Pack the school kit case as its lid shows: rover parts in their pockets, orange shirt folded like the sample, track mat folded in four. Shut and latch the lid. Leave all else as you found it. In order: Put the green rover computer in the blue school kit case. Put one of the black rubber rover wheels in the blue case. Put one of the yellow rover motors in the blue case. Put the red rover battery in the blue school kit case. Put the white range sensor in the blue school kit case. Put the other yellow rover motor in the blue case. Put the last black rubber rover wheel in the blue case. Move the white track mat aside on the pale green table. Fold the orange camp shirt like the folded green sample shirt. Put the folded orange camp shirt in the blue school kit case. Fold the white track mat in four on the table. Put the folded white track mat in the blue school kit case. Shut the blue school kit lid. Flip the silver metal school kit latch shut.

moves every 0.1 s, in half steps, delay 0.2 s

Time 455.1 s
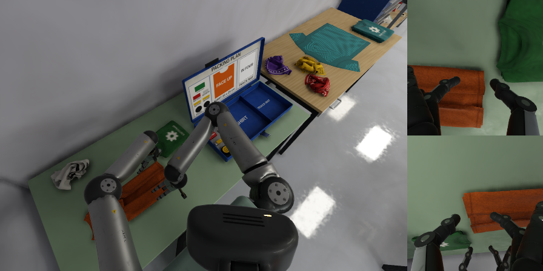C558 R464742329475594524425497434055t500463645i523603629m500535646r477603629e518641365 L434742362486599510576504565054t500537645i523397629m500465646r477402633e431637288

L496498495
hold
hold
hold
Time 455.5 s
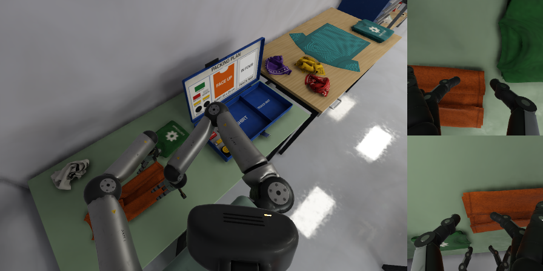C558 R463742329475594524425497434055t500463645i523603629m500535646r477603629e518641365 L433742362486599510575504566054t500537645i523397629m500465646r477402633e430637288

R501510498t500503500m500497500 L501510496t500498500m500503500
R503522500501500498500t500505500m500495500 L505524494503500500500t500495500m500505500
R503526500t500505500 L505530494
R503526500501502498500t500503499m500496499r500500501 L505526494503500500500t500499500m500502500
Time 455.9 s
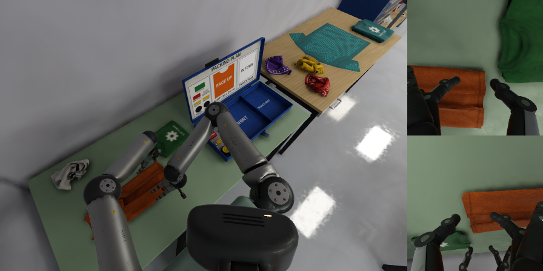C558 R463744330475594524425497434053t500464645i523603629m500534647r477603629e517642365 L433744361486599510575504566053t500536645i523397629m500466646r477402633e430639288

R503526500t500508498i500498502m500488497r500496503 L506526492t500494499i500503502m500510498r500497497
R503524500t500502500i500499500m500498500r500499501 L505526494501500498500t500499500i500501500m500501500r500495496
R503520500t500500501m500502501r500501499 L504522495t500494499i500501501m500508498r500496497
R501516498t500498501i500502498r500503498 L502518497t500500501i500498498m500497501
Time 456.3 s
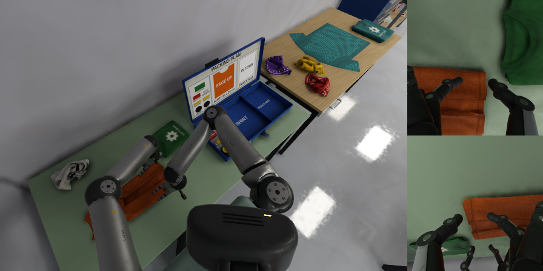C558 R464750330476594525424498435038t500470644i523602630m500525645r477600632e517647364 L434751360487598512575502566041t500532644i523399630m500473646r477403634e429643288

R501514498i500502498r500504496 L500514497r500497497
R500512497r500502498 L500512497i500499499
R500512497 L500514497t500501500
R501512498 L500514497
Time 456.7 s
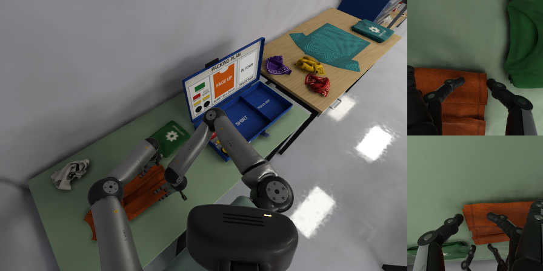C558 R464754330476594525424498435043t500469645i523599632m500529646r477602630e517650364 L435755360487598512575502566041t500531645i523398629m500472646r477399630e430645288

R501508498i500503498 Le500518500
Lm500499500
Ri500504496
hold
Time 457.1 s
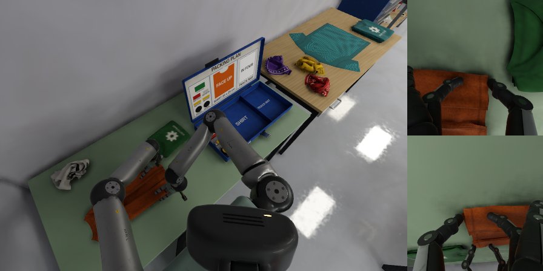C558 R464756330476594525424498435043t500469645i523599632m500530646r477603629e517651364 L435757360487598512575502566043t500531645i523397629m500471647r477397629e430648288

hold
R500500497 L500502497
R498502499 Lm500499500
R498504499
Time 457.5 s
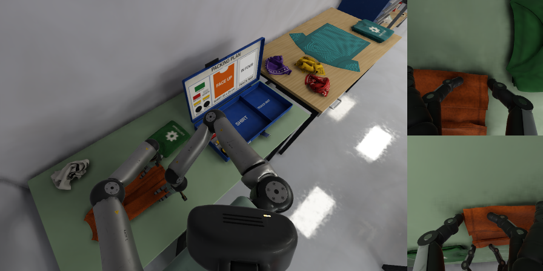C558 R464756330476594525424498435043t500469645i523602629m500530646r477603629e517651364 L435757360487598512575502566043t500531645i523397629m500471646r477397629e430648288

R500504500 L501502498
R500504500
Rm500501501 L500502497
Rt500499500 L500504497m500499501
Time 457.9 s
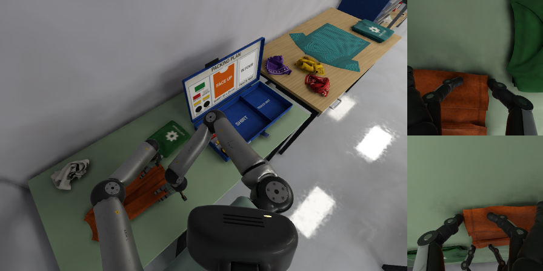C558 R464756330476594525424498435043t500469645i523602629m500529646r477603629e517652364 L435758360487598512575502566043t500531645i523397629m500470646r477397629e430648288

hold
hold
L500504497m500498501
R500504500500500497500t500499500
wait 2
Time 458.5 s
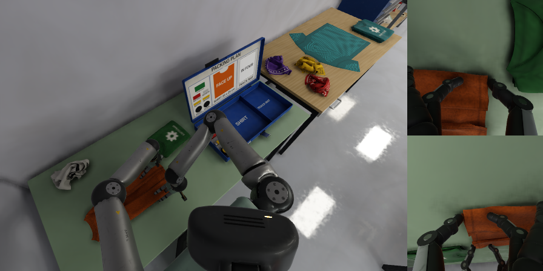C558 R464756330476594524425498434043t500469645i523602629m500529646r477603629e517652364 L435758360487598512575502566043t500531645i523397629m500471646r477397629e430649288

Rt500501500m500499501 Lt500498500m500500501
R500502497t500504499i500500501m500495499r500499501 L498504496t500496499i500501501m500505499r500501501
R498504496t500510498i500496503m500485497r500495504 Lt500489498i500503503m500515497r500505504
R497504498t500517495i500494505m500475492r500494505 L496502495t500483495i500506505m500525492r500506505
R498502496t500519494i500494505m500474490r500494505 Lt500481494i500506505m500526490r500506505
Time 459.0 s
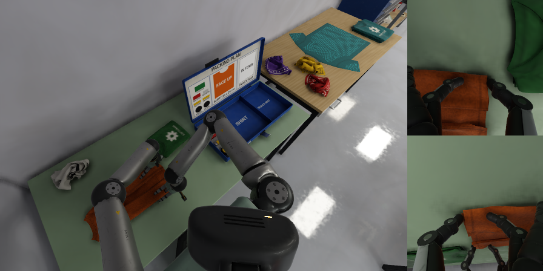C558 R463757330477594524425498434035t500472644i523601630m500525645r477601630e517652364 L434758360487598512575502566035t500528644i523398630m500475645r477399630e430649288

R499500494t500516495i500494505m500481493r500494505 L499500494t500485496i500506505m500518494r500506505
R499498494t500506500i500494505m500497501r500494505 L498500493t500493499i500506505m500505500r500506505
R496500495t500499503i500493505m500506505r500493505 Lt500497501i500507505m500500503r500507505
R495502496t500497503m500508505 L496500495t500498501m500499503
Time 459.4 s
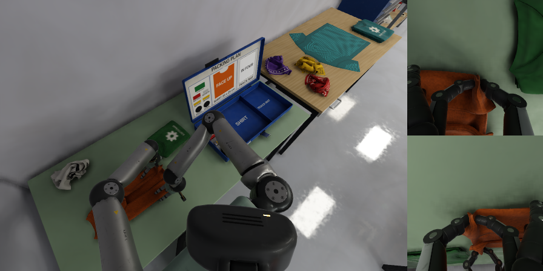C558 R463757330477594524424499435004t500485641i523594636m500507641r477594636e516652364 L434758360487598512575502566004t500515642i523405636m500493640r477406636e429648287

R495504496t500496502i500500499m500508503r500500499 L496502495t500500501i500500499m500497503r500500499
R495506496t500497502i500508494m500507503r500508494 L496502495t500502501i500492494m500494503r500492494
R495504496t500497502i500512491m500507503r500511491 L496504495t500504502i500488491m500491504r500488491
R495504496i500511492m500504503r500511492 L495504494t500502502i500490492m500494503r500489492
